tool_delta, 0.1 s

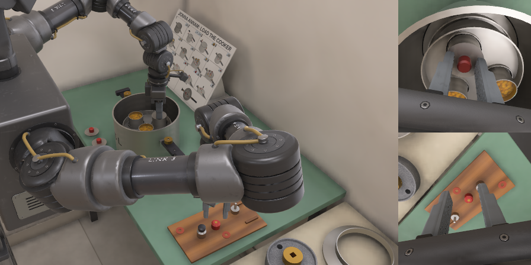R 68 791 685, 0 100 0, -100 0 1, 35. L -107 859 1189, 0 100 0, 4 0 -100, 28. Base. Camera 988, 2 62 78, 100 -3 0

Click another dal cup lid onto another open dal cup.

R500500500 L498501487 B500500500
